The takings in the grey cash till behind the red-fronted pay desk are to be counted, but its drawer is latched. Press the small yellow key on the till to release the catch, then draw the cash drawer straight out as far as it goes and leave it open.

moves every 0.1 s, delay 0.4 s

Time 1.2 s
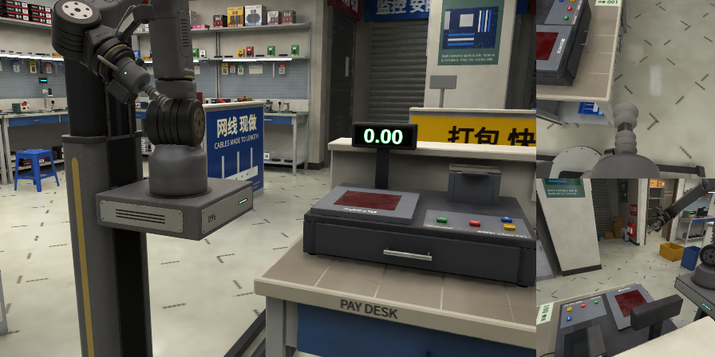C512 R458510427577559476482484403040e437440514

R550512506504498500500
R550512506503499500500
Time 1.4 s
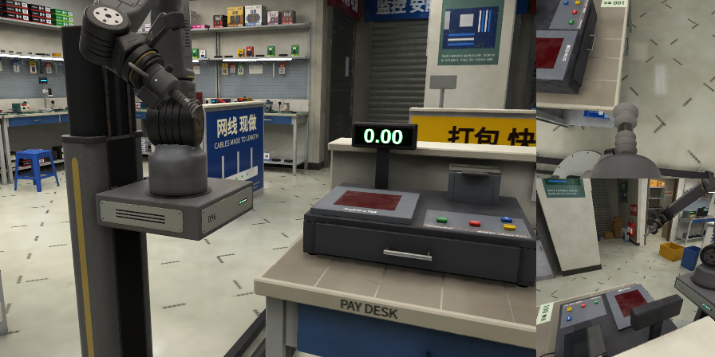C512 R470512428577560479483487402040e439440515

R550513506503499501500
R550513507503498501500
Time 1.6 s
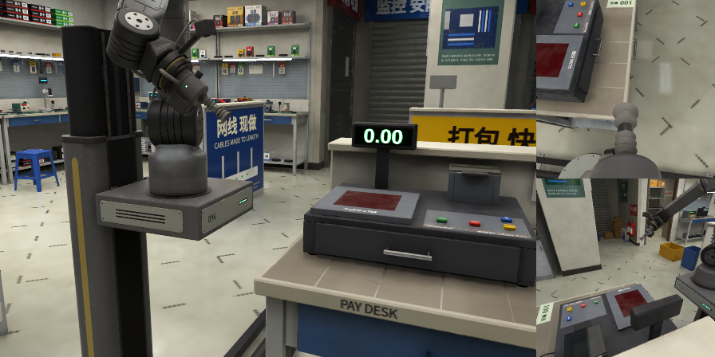C512 R481515430577562482485490402040e440440514

R549514506503499501500
R549514506503499500500
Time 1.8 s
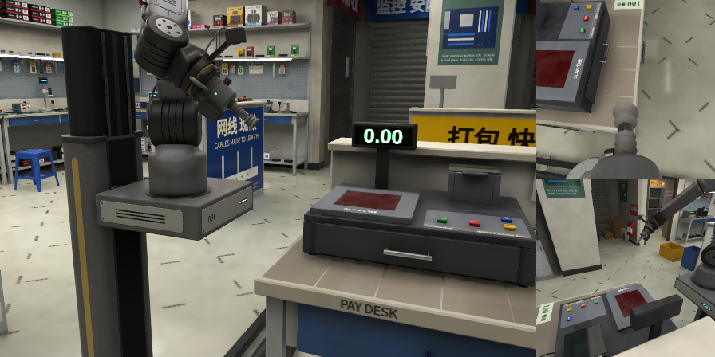C512 R492518431577562485487493401040e441440512

R550514506502499500500
R550514506501499500500
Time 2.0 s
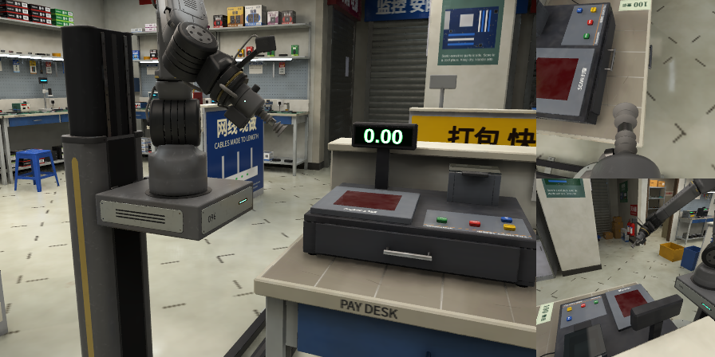C512 R503521433576564488488496401040e442441509

R549514506501500500500e514509475
R549515506e515511474
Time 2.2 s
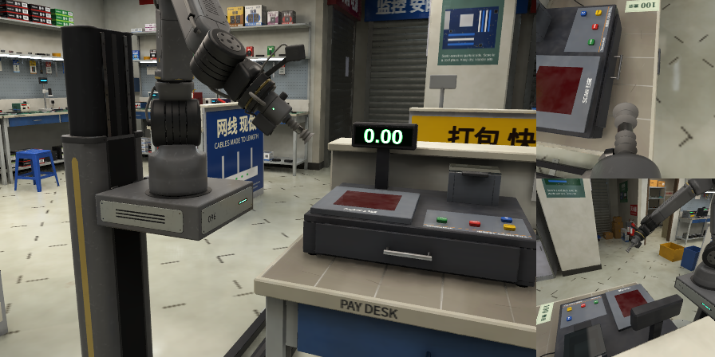C512 R514524434576565490489498401040e444442505

R548515505
R549515506
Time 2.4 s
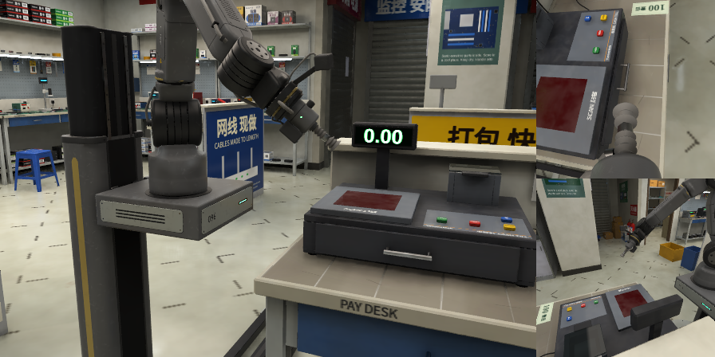C512 R526527436576565492490499401040e448443499

R549516506
R549517505
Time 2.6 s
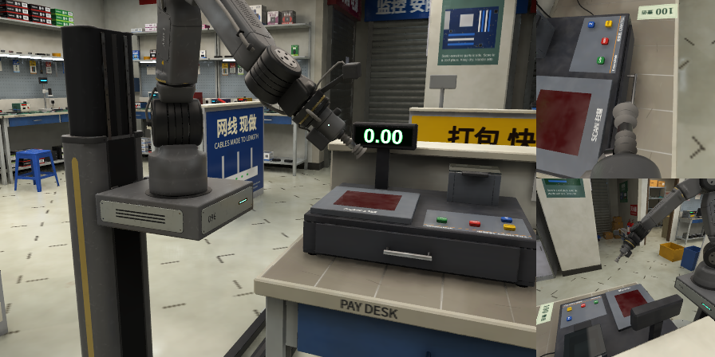C512 R537530437576565492490500401040e451445494

R549517505
R547516505
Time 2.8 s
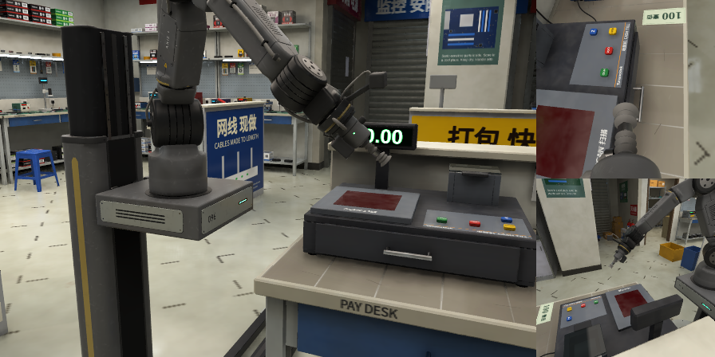C512 R548534439576565493490500401040e455448488

R544515505
R535512503
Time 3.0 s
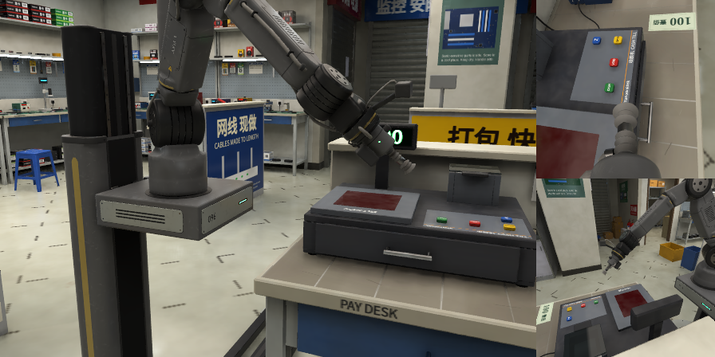C512 R559538440576565493490501401040e461452483

R525509502
R514505500
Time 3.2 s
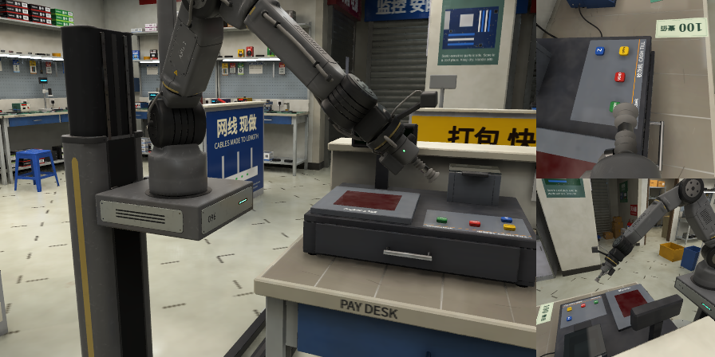C512 R570542442576565493490501401040e468456480

hold
hold
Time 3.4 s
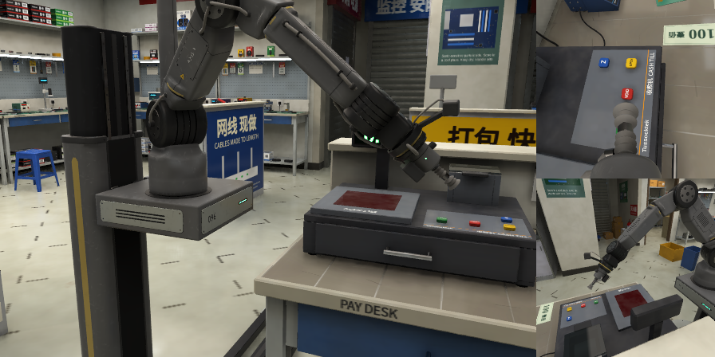C512 R579545443576565493490501401040e475461478

hold
R501500500
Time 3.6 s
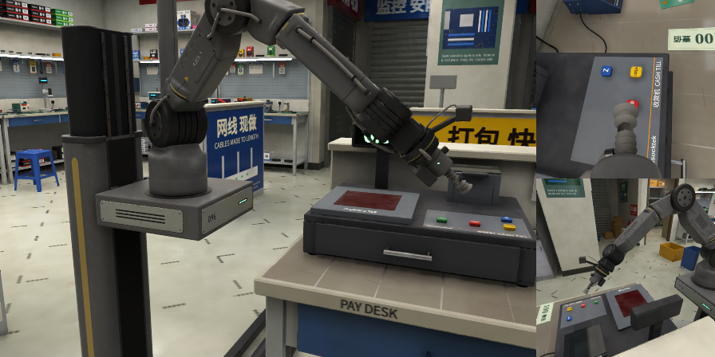C512 R583547444576565493490500401040e480464478

R507500498
R514501495
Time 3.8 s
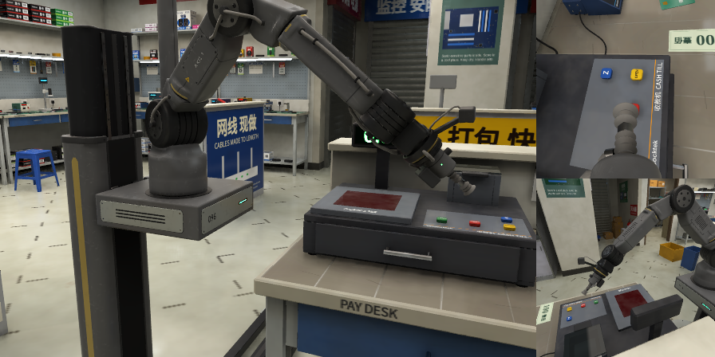C512 R584547443576565492490500401040e481465478

R524503491
R531505489
R532511489
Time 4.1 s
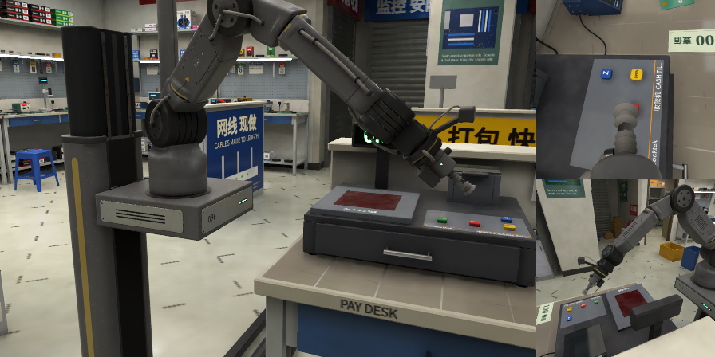C512 R584547443576565492489500401040e481465478

R528517491
R518519493499501499500
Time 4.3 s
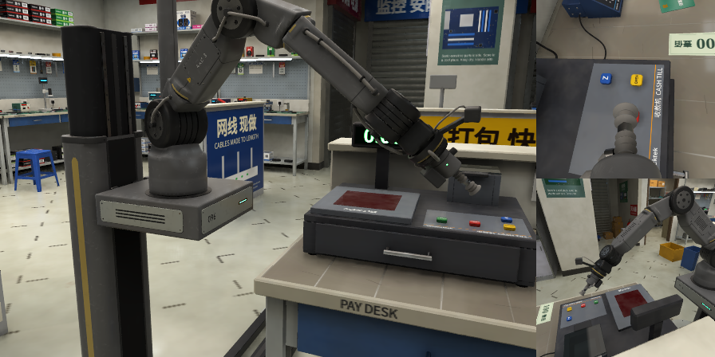C512 R587547442576565492490500401040e484467479

R508518497
R502514499
